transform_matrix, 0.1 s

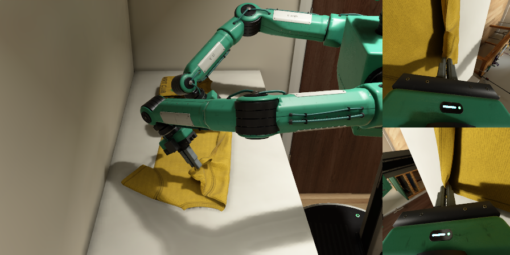R 540 -31 42, -67 -4 -74, 74 5 -67, 3. L 606 254 65, -61 25 -75, -70 28 66, 4. Base. Camera 492 1264 862, 11 -83 -54, -99 -12 -1
right matrix: -0.062 0.740 -0.670 0.540 0.998 0.048 -0.040 -0.031 0.003 -0.671 -0.741 0.042; gripper: 0.003
left matrix: -0.375 -0.695 -0.613 0.606 -0.927 0.279 0.250 0.254 -0.002 0.662 -0.749 0.065; gripper: 0.004
base: 0.000 0.000 0.000

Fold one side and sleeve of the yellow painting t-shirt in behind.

right matrix: -0.071 0.709 -0.701 0.543 0.998 0.049 -0.051 -0.031 -0.001 -0.703 -0.711 0.039; gripper: 0.001
left matrix: -0.395 -0.664 -0.635 0.612 -0.919 0.283 0.276 0.254 -0.004 0.693 -0.721 0.053; gripper: 0.002
base: 0.000 0.000 -0.001
